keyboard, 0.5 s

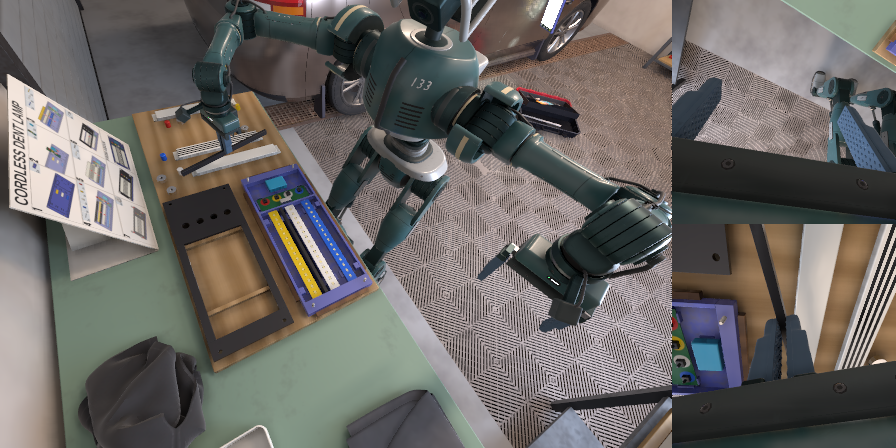R -235 631 673, 0 100 0, -72 0 70, 7. L 365 463 193, 0 100 0, -70 0 72, 110. Base. Camera 1564, 10 82 57, 99 -12 0

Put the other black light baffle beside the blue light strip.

R> d78 s67 q21 x7
